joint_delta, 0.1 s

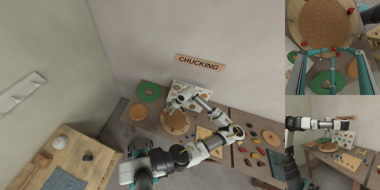R joints 72 84 -64 115 -84 92 126, 395 -345 126, 1 12 -99, 9 99 12, 35, tips 0 -24 200, 21 12 200, -21 12 200. Torso joints 331. Base. Head -10 58. Camera 87 -23 1007, 52 -9 -85, -17 -98 -1

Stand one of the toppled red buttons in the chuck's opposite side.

R484490488508470485496500t500500500i500500500m500500500 B500500500 E500500
